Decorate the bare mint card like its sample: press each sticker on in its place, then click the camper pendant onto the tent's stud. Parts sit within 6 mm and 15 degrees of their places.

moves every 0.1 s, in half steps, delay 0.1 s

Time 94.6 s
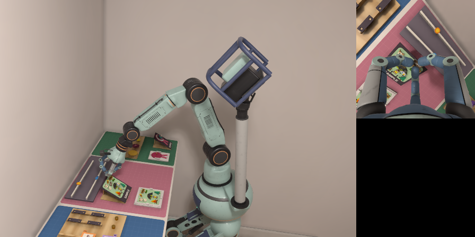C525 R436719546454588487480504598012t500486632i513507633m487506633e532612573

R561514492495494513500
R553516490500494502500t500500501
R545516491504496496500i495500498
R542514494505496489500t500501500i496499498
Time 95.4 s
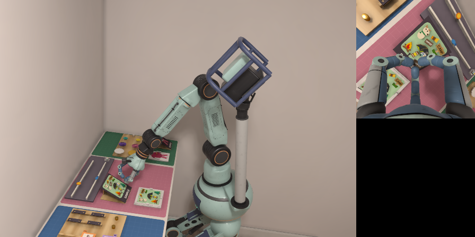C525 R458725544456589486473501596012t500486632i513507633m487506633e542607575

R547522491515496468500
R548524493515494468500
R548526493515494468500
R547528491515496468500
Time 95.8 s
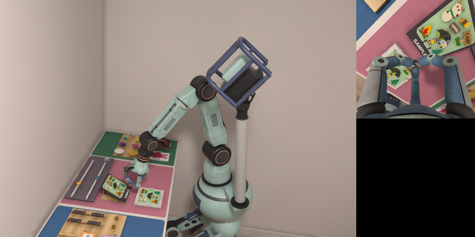C525 R470731542479598496469498595012t500486632i513507633m487506633e539609572

R545532491515496468500
R544534494513496471500
R534534495508498481500
R522530496503500494500
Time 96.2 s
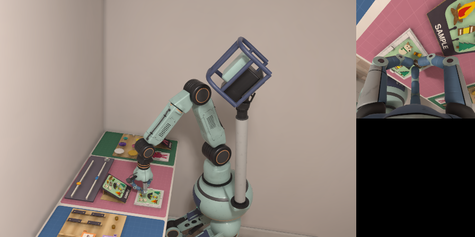C525 R481738541502600506465495594012t500486632i513507633m487506633e531613567

R510518499
hold
R500500500
hold
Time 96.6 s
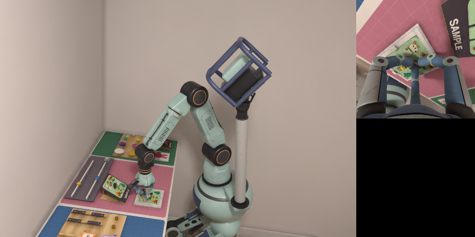C525 R484742540505600508465494594012t500486632i513507633m487506633e529614565

hold
R500504500500496500500
R500506500500494500500
R500510500500494498500
R500512500500492498500
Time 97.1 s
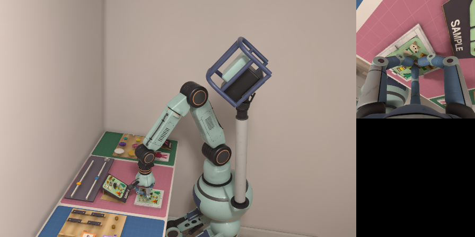C525 R484742540505600508463494593012t500486632i513507633m487506633e529614565

R500512500
R500510500i497499498m503499498
R500506500i499500500m501500500
Rt500499500i501501500m499501500
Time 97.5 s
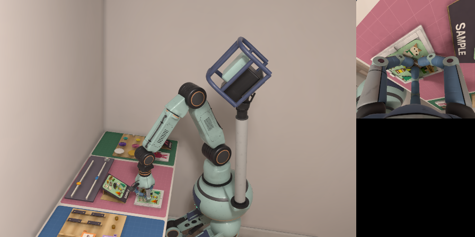C525 R484745540506600508460495591012t500486632i513507633m487506633e527615564

Rt500496500i503502500m497502500
Ri504502500m496502500
Ri503502500m497502500
hold
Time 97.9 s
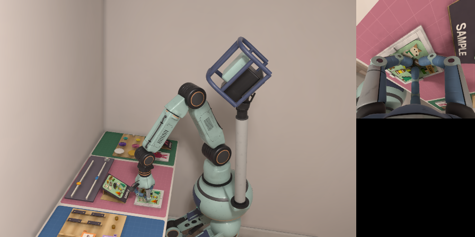C525 R484745540505600508460495591017t500484632i515508633m485508633e527616564

hold
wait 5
R500488502500500502500
R497478506500500504500t500496500i504502500m497502500
R490486523505498510500i503502499
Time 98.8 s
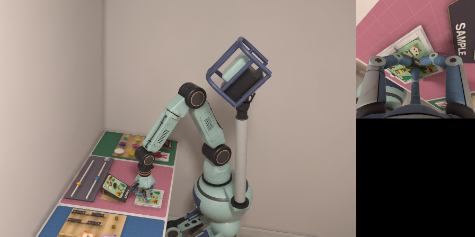C525 R484744540505600508460494591021t500483632i516509633m484509633e528615564

R486502536510498517500t500495500i503502499m497503499
R487510529510500515500
R494510517505500510500i501501500
R499508506m499500500
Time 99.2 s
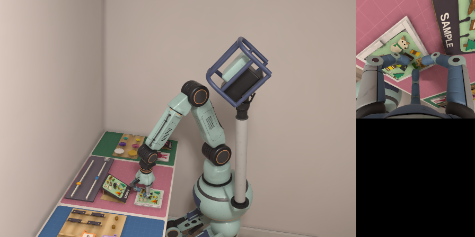C525 R481743546495599513460486591029t500478632i519511632m481511633e530614566

R500506500
hold
R500504500
R500504500
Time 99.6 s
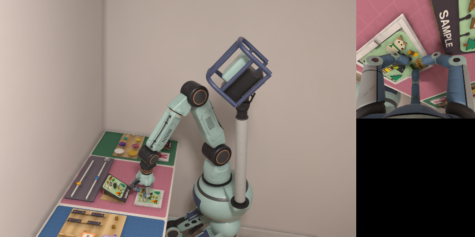C525 R481745547494599514460485590030t500477632i520511632m480511632e529614566

R500504500
R500504500
R500504500
Rt500499502
R500504500
hold
Rt500498503
hold
Rt500497503
R500504500502500500500t500497503
R498494504
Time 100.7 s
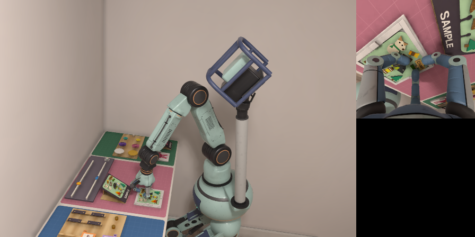C525 R481745547494599514460485591029t500478632i520511632m480511632e529614566

R495482509t500496503
R488466517498500504500t500498501
R477454529493498511500t500501499
R461458546488498519500t500502498
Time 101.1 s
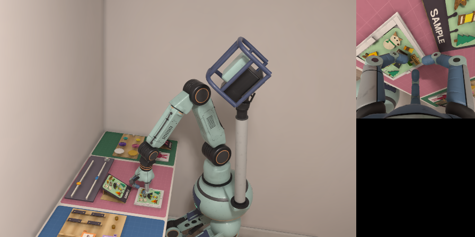C525 R478740549492599513460485591032t500475635i520511632m480511632e532612568

R448468562485498528500
R441476570485496532500
R439482571489496533500
R444488562493496531500
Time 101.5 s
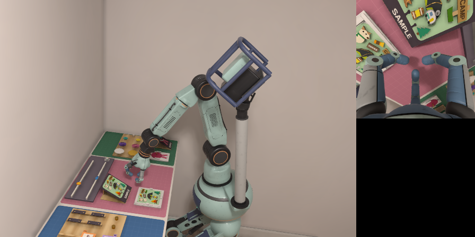C525 R466733563471596501461487591030t500477633i520511632m480511632e540608575

R455492551495498527500
R466494540496500521500
R475496531499500514500
R479498526501500510500
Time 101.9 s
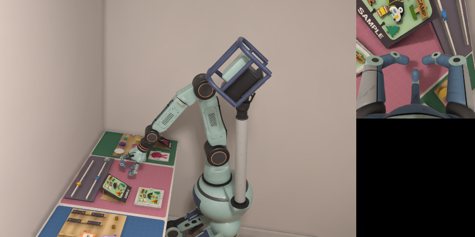C525 R456731573455589497463484591030t500477633i520511632m480511632e540608577

R479498528501500508500
R468498538502500504500
R455498549504498500500
R447498554505498489500
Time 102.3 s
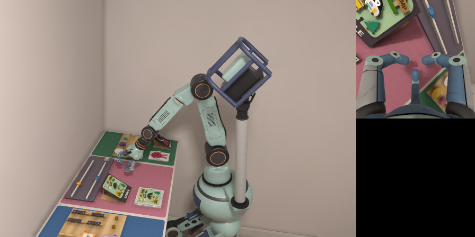C525 R450730580451587499463480591030t500477633i520511632m480511632e537609578

R445498556506500479500
R442500562505502471500
R437502567505500467500
R435504569502500464500
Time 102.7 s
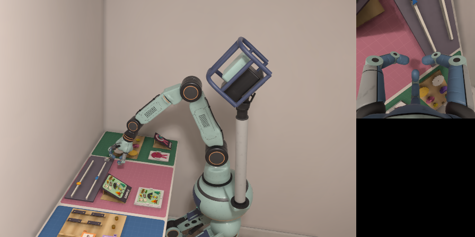C525 R438730593467594502460484590030t500477633i520511632m480511632e526614581

R437510567500500464500
R438522563497498466500
R443532556495498470500
R463536536498500480500
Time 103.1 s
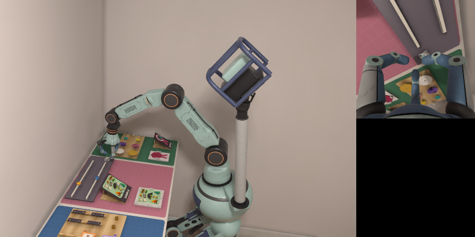C525 R425734607494600500456497590030t500477633i520511632m480511632e506629588

R484532516
R494518505
hold
R500500500
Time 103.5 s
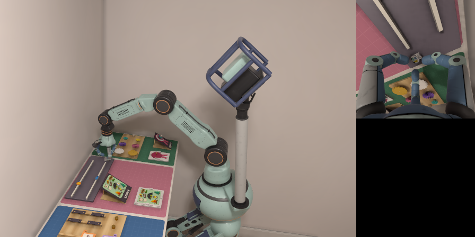C525 R421739611500600500456500590030t500477633i520511632m480511632e497639592

R500500500500500500500
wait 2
R498510500
R498520500500498500500
R498520500
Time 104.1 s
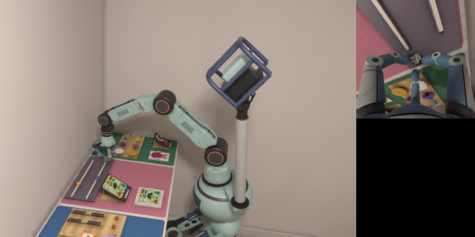C525 R421741611500600500456500590030t500477633i520511632m480511632e497639592

R500516500
R500510500
hold
hold
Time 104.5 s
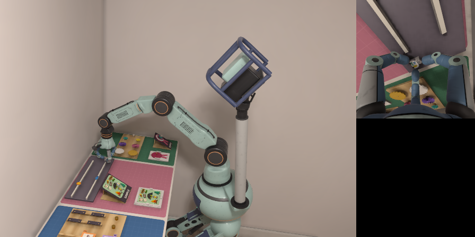C525 R421744611500600500455500590030t500477633i520511632m480511632e496641593

Rt500505500i496498500m504498500
hold
Ri496498500m504498500
Rt500504500i496497500m504498500
Rt500499500i500499500m501500500
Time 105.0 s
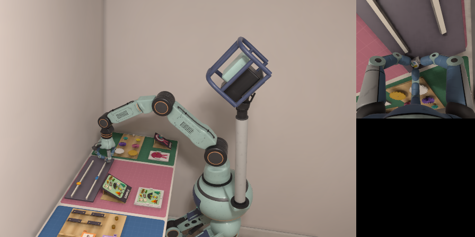C525 R421744611500600500455500590023t500481633i517510633m483510633e496641593

Rt500501498i497498498m503498498
hold
Rt500503499i496498498m504498498
hold
